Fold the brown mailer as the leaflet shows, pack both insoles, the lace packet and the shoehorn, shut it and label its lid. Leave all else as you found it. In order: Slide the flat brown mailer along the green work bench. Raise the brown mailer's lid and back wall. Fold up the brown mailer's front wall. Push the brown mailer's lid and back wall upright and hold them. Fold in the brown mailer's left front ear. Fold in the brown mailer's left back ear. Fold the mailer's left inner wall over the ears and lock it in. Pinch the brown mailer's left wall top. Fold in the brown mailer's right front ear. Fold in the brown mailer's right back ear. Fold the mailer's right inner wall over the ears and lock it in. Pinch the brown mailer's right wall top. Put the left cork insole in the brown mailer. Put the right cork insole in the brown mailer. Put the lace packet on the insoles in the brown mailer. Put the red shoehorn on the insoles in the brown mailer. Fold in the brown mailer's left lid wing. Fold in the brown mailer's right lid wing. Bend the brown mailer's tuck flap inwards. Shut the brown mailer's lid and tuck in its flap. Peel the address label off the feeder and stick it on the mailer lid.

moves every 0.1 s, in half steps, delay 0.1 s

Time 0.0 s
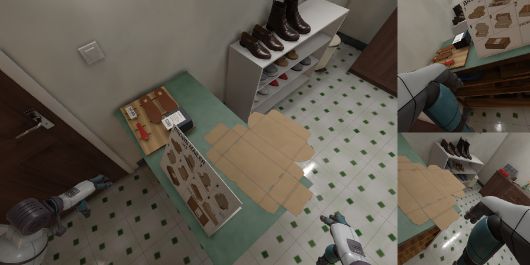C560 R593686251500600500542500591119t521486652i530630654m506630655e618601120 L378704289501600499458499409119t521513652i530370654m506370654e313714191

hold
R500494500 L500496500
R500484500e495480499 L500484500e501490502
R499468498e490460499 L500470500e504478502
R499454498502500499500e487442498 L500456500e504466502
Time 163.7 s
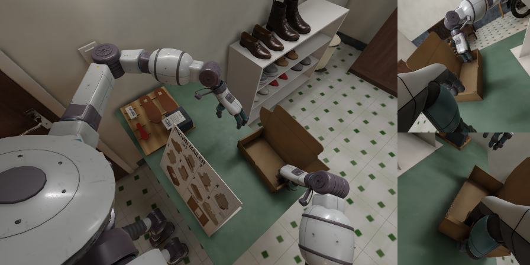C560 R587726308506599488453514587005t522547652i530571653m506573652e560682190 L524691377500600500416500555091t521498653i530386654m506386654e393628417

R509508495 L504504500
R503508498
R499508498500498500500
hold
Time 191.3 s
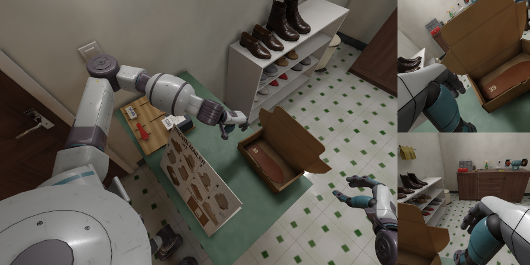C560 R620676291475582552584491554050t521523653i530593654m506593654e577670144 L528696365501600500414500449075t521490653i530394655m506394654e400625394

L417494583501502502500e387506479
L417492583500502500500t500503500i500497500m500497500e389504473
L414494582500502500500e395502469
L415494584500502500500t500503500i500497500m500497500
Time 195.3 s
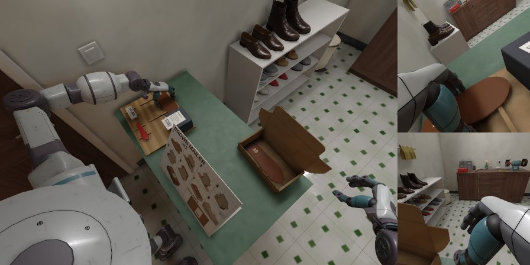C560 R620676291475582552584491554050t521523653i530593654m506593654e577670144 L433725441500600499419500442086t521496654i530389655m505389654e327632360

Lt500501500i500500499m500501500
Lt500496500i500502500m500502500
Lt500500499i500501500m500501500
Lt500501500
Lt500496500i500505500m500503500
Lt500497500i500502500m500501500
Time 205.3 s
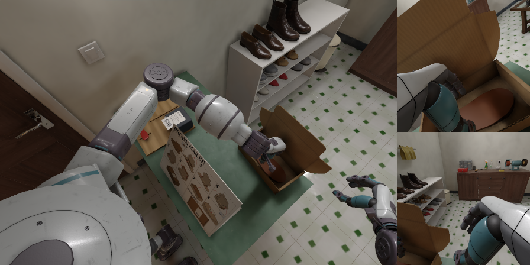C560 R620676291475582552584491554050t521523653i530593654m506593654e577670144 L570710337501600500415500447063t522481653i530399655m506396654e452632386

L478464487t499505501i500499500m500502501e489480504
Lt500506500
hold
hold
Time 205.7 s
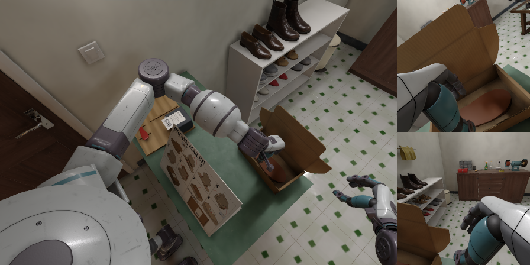C560 R620675291476582552584491554050t521523653i530593654m506593654e577670144 L566703334501600500415500447065t521484653i530400655m506399655e450628387

hold
hold
L492494495
L483488491
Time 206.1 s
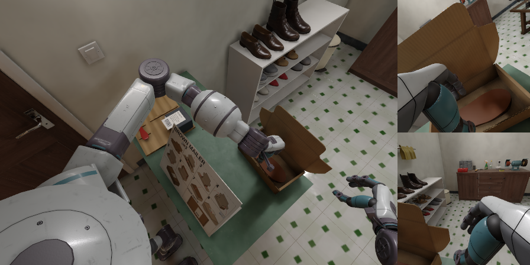C560 R620676291475582552584491554050t521523653i530593654m506593654e577670144 L566704334500600499415500447065t522485653i530400655m506399655e450628387

L457476502
L432470519502502499500e431482520
L414474542e402480526
L407484558e383486526
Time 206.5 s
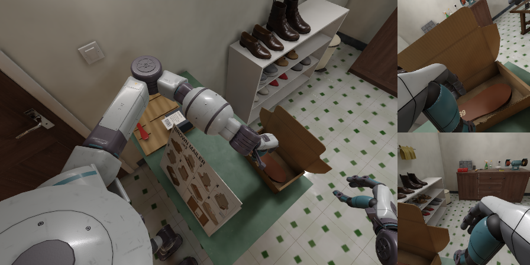C560 R620676291475582552584491554050t521523653i530593654m506593654e577670144 L557699336501600500415501448065t522485653i530400655m506399655e442626389

L403494567499502503500e373498522
L407492570e374496515
L406496568499502503500e368500509
L406490568e367496500
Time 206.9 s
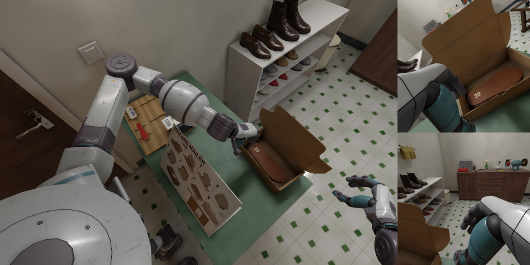C560 R620676291475582552584491554050t521523653i530593654m506593654e577670144 L538697349501600500414501449065t522485653i530400655m506399655e418624394

L406490568e368498493
L403496567499502503500e366500487
L407492570e367504480
L406494568500502500500e370506470
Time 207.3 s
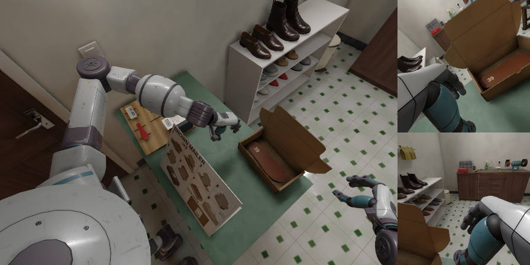C560 R620676291475582552584491554050t521523653i530593654m506593654e577670144 L518696363500600500413500450065t522485653i530400655m506399655e391624392

L407492567500502500500e372506465
L406492568t500501500i500499500
L406494568
L406494568
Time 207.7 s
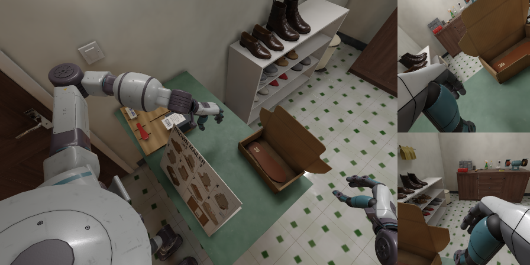C560 R620676291475582552584491554050t521523653i530593654m506593654e577670144 L500694376501600500413501451066t522485653i530399655m506399655e365626385

R500500500 L405494566501502502500
L404494565
L403496560
L401498557
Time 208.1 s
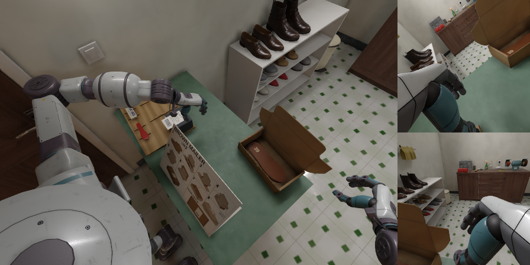C560 R620676291475582552584491554050t521523653i530593654m506593654e577670144 L480693389500600501412500452066t521486653i530399655m506399655e344629374

L398500552501498502500e419514432
L396502548e423518430
L397502543501496502500e428518431
L395504539501496502500e435516430
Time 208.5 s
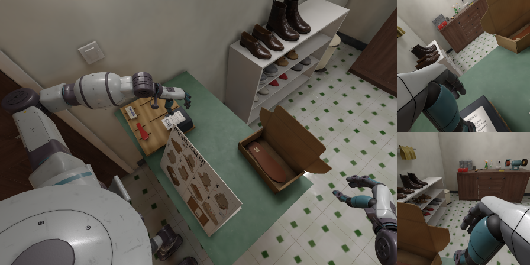C560 R620676291475582552584491554050t521523653i530593654m506593654e577670144 L460693400500600501413501451066t522486653i530399655m506399655e327631361

L391508535502494503500e434514425
L388508532502494503500e439512425
L388508527502494503500e443510424
L389510525502494503500e448510421
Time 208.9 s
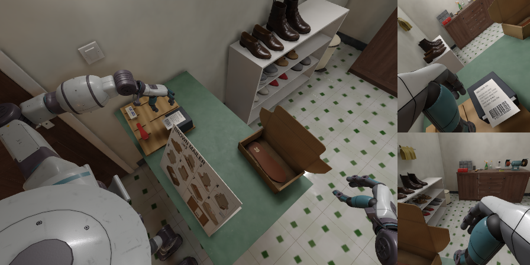C560 R620676291475582552584491554050t521523653i530593654m506593654e577670144 L438694406499600502415500448066t522486653i530399655m506399655e314634346

L387508526504492502500e453510421
L387510526504492502500e456508422
L386510524502492503500e464510428
L387510526502494503500e469508432
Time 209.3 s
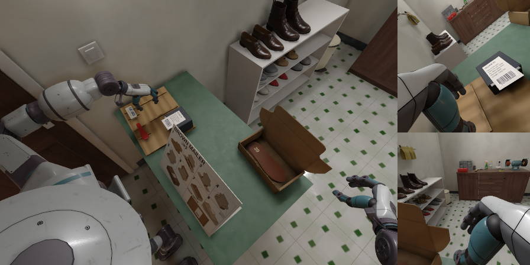C560 R620676291475582552584491554050t521523653i530593654m506593654e577670144 L415696411498600505417501444066t522486653i530399655m506399655e304636329

L389512525502494503500e470506434
L387512526502494503500e475504438
L389508525504492502500e481506444
L394512521e484510449
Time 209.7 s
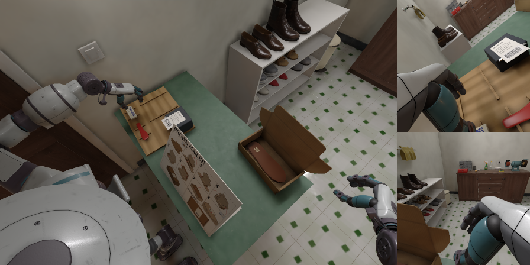C560 R620675291476582552584491554050t521523653i530593654m506593654e577669144 L393698417496600506420500441066t522486653i530399655m506399655e298638316

L432504515501496502500
L472502508
hold
hold
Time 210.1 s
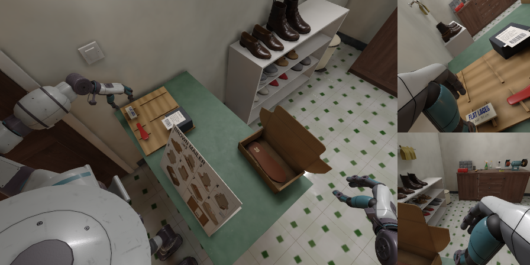C560 R620675291476582552584491554050t521523653i530593654m506593654e577670144 L381699419495600507421500439066t522486653i530399655m506399655e296639309

hold
L501536502496504498500
Re500498500 L500572504491506493500e506518515
L500592507490508492500e511524522
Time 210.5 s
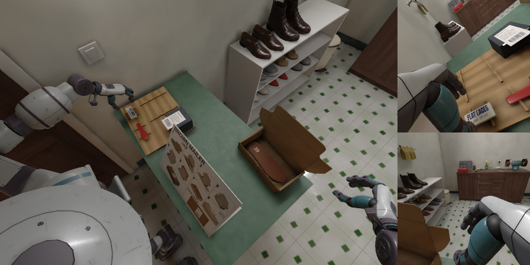C560 R620676291475582552584491554050t521523653i530593654m506593654e577670144 L381703419496600505420500440066t522486653i530399655m506399655e296639310

L500582507491508493500e510524520
L499566503e507520512
L502552499
L502538499
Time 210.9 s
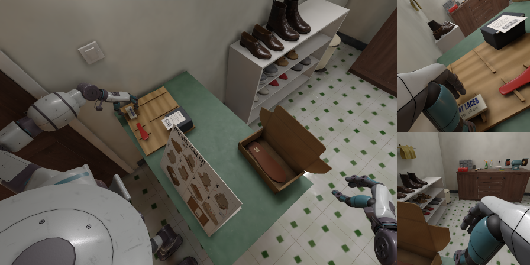C560 R620676291475582552584491554050t521523653i530593654m506593654e577670144 L381719420500600500418500443066t522486653i530399655m506399655e298644314

L499538498500500500500
L500520500
L500508500
hold
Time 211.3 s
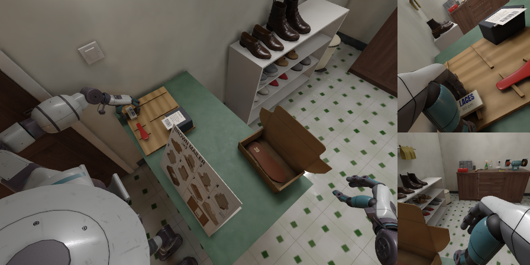C560 R620676291475582552584491554050t521523653i530593654m506593654e577669143 L381725420500600500418500443066t522486653i530399655m506399655e298645315

Lt500498500i500502500m500502500
Li500501500m500501500
Lt500494500i500503500m500502499
Lt500497500m500502500
Lt500497500i500503500m500502500
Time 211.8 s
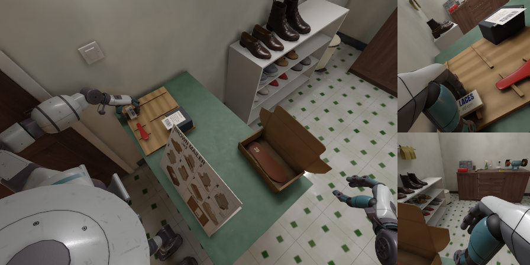C560 R620676291475582552584491554050t521523653i530593654m506593654e577669143 L381725420500600500418500443061t522482653i530401655m506401654e298645315

Lt500501500i500501500
Lt500499500i500502500m500502500
Lt500496500i500505500m500505500
Li500505500m500505500
Lt500496500i500506500m500505500
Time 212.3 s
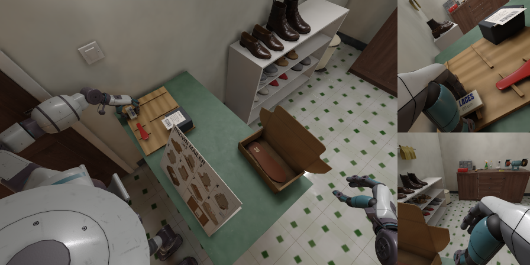C560 R620676291475582552584491554050t521523653i530593654m506593654e577669143 L381725420500600500418500443053t522479653i530406655m506406655e298645315

Lt500496500i500506500m500505500
Li500506500m499505500
Lt499496500i500506500m499505500
Lt499496500i500506500m500505500
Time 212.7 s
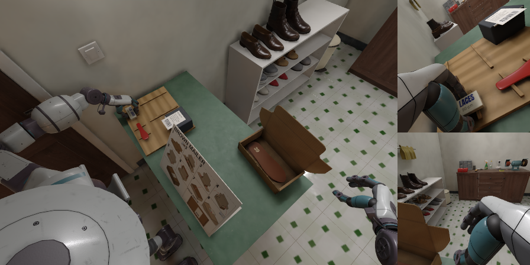C560 R620676291475582552584491554050t521523653i530593654m506593654e577669143 L381725420500600500418500443042t522475653i530413655m506412655e298645315

Lt500496500i500506500m500505500
Lt500499500i500502500m500501500
Lt500495499i500503499m500501499
Lt501490498i500506498m500502499
Lt501487498i500508498m500504499
